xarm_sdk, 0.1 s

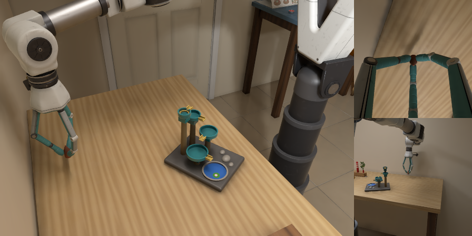R 709 -39 64, 0 1 -100, -100 -9 0, 12, tips 0 -11 198, 11 7 198, -11 6 199. Base. Camera 598 574 588, -24 -76 -61, -95 30 0
arm.set_servo_cartesian([708.5, -39.5, 63.9, -179.9, 0.4, -84.7])
arm.set_gripper_position(57)
arm.move_thumb(0.0, -11.3, 198.4)
arm.move_index(10.9, 6.7, 198.5)
arm.move_middle(-10.7, 6.5, 198.6)
base.move(0.0, 0.0, 0.0)

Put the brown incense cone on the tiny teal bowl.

arm.set_servo_cartesian([706.4, -39.4, 67.4, -180.0, 0.4, -84.7])
arm.set_gripper_position(0)
arm.move_thumb(0.0, -0.2, 194.4)
arm.move_index(-5.1, -2.4, 191.6)
arm.move_middle(6.3, -3.6, 191.6)
base.move(0.0, -0.1, 0.0)
